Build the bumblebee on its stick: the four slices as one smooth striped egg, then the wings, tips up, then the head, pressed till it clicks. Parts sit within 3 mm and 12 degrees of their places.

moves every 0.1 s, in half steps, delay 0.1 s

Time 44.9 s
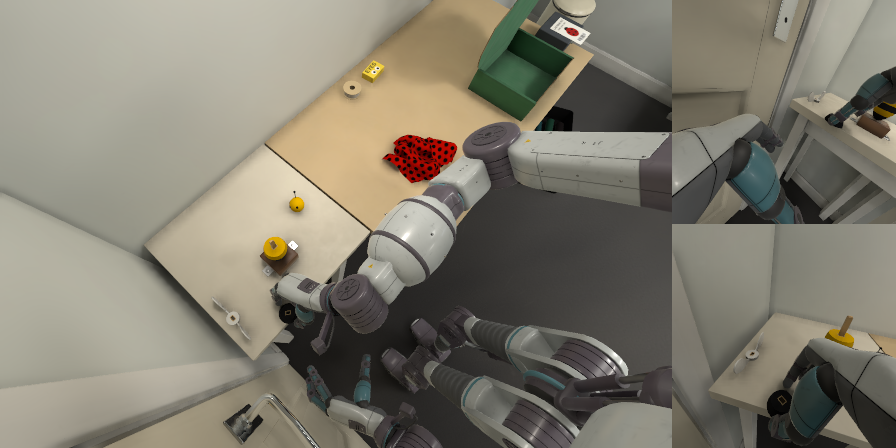C568 R475697272473593473428500570033t521520653i521594655m509554585e591645350 L505718239485565575597497522119t521514652i530370654m506370654e621637138

Rt500501500m500501505
hold
R502502498505500503500
R503502495511500506500
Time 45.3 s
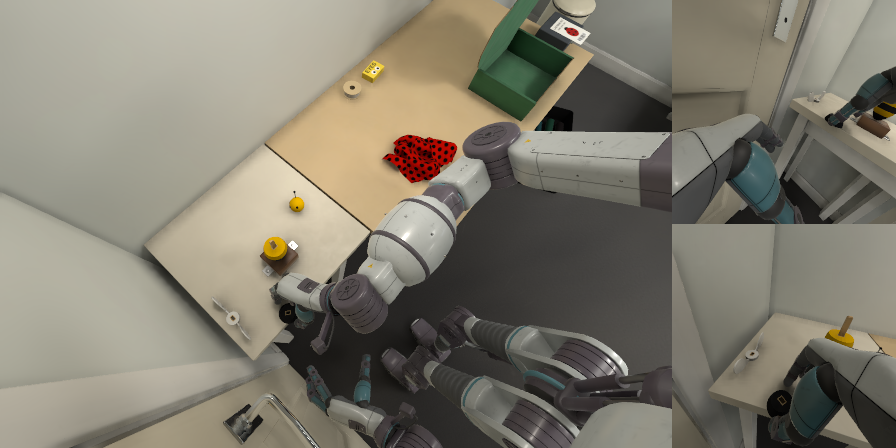C568 R475697272473593473428500570034t521520653i521595655m509554592e591645350 L505718239485565575597497522119t521514652i530370654m506370654e621637138

R505504493518500508500
R503504493521500512500e491504488
R503506493521502512500
R501504496517502511500
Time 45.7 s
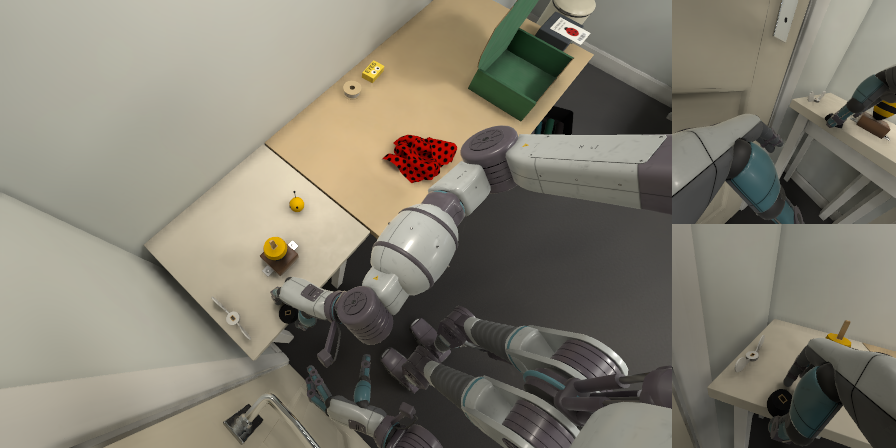C568 R475697271468593484429487569034t521520653i521595655m509554592e590646348 L505718239485565575597497522119t521514652i530370654m506370654e621637138

R503504495512500508500
R502502498509500504500
hold
R500502498
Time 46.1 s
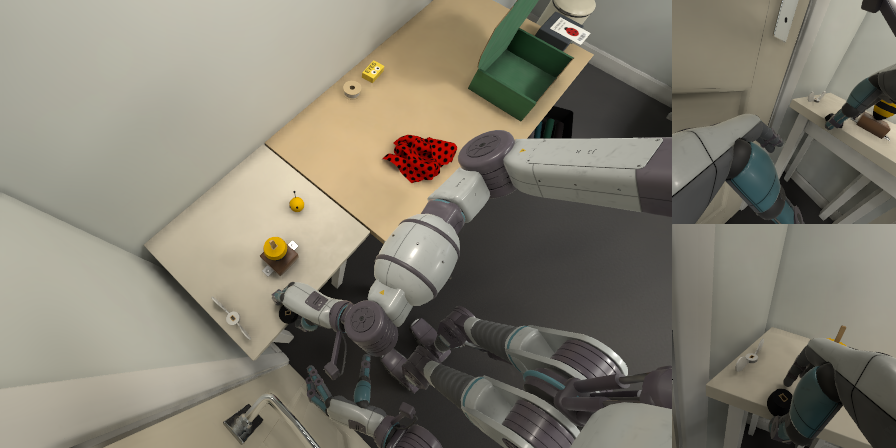C568 R475698271462592493430476568034t521520653i521595655m509554592e589648346 L505718239485565575597497522119t521514652i530370654m506370654e621637138

R500502500
hold
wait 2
R502502498t500503500i500496500
R502504498t500505500i500495500
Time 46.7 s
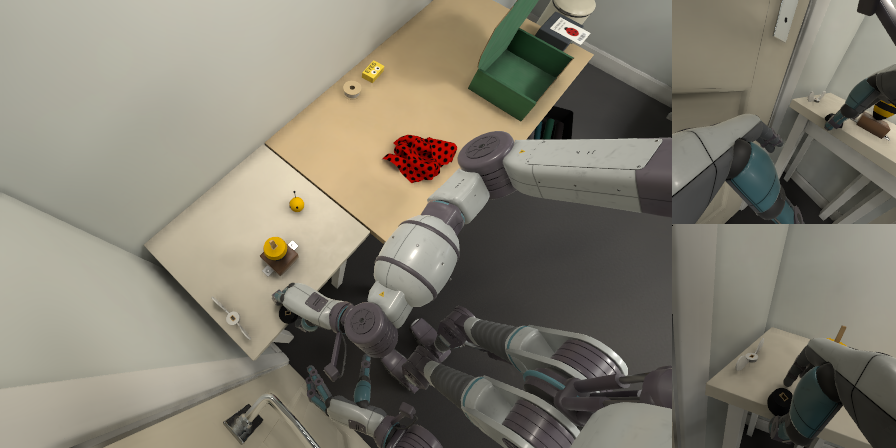C568 R475698271462592494430476568034t521520653i521595655m509554592e589648345 L505718239485565575597497522119t521514652i530370654m506370654e621637138

Ri501495500
R500502500t500504500i501495500
Rt500503500i501495500
R500498500t500499500i499500500e497494505
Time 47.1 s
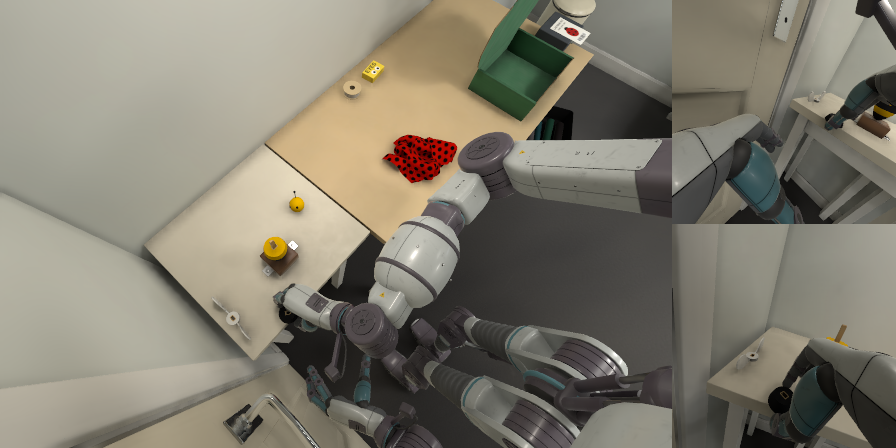C568 R475699271462592494430476568027t521525653i522590655m509554592e589648345 L505718239485565575597497522119t521514652i530370654m506370654e621637138

R500486500t500504499i500496499m500500499e493492508
R500470500t501509498i501490498m500500496e494490509
R500448502500496500500t501514498i502486497e492480520
R497424507500488500500m500500496e491464535
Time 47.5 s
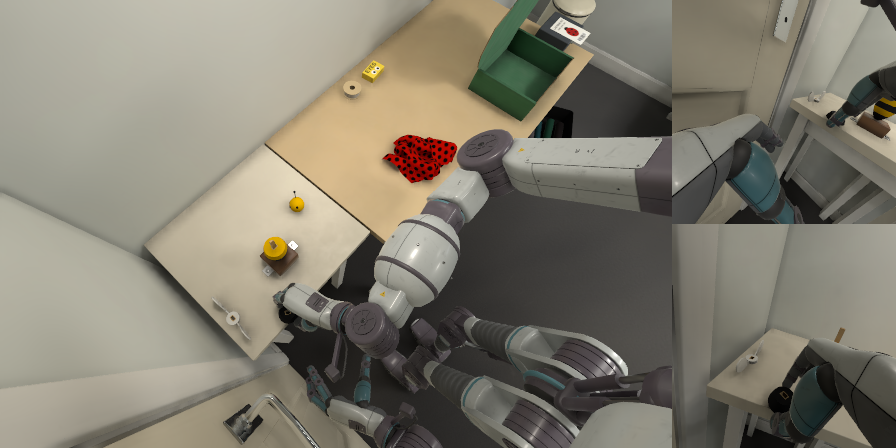C568 R476696271462592494430476568025t521526653i522588654m509554591e588647346 L505718239485565575597497522119t521514652i530370654m506370654e621637138

R495406515500478500500t501514498i502487498m500500496e493446555
R493400524500470500500m500500496e499430572
R490402541500466500500m500500496e506418585
R487410556500466498500i502486497m500500496e517410588
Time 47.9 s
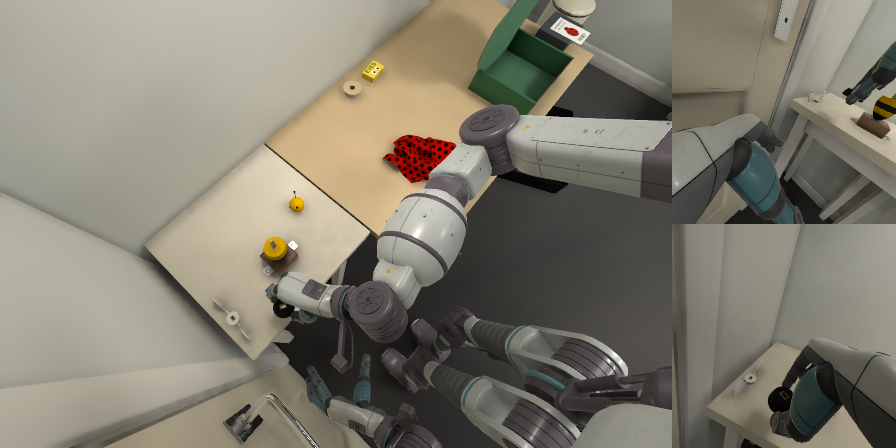C568 R475677273463592489422475557024t522527653i522588655m509555586e587636357 L505718239485565575597497522119t521514652i530370654m506370654e621637138

R481428576500464498500e531404589
R476444591498464500500m500500496e541400587
R474468600498466500500e547406578
R475484602498468500500e542414565
